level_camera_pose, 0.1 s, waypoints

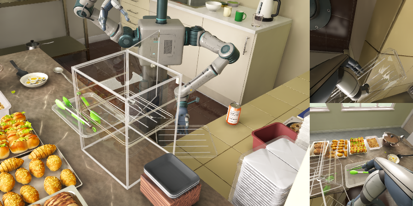R -161 398 1286, 39 82 -41, -92 36 -14, 93, tips 15 -10 122, 21 103 119, 4 105 123, -13 105 119, -28 101 98. L 207 946 1244, 5 3 -100, 2 -100 -3, 34, tips 15 -23 121, 21 -72 123, 4 -72 123, -13 -73 120, -27 -74 108. Camera 950, 2 53 85, 100 -4 0
R460599572539582459408536486093t500500500i500500500m500500500r500500500l500500500 L552736561505503400502400497034t500500500i500500500m500500500r500500500l500500500

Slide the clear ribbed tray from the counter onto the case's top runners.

L552737560505500400501400500034i500500499m500500499
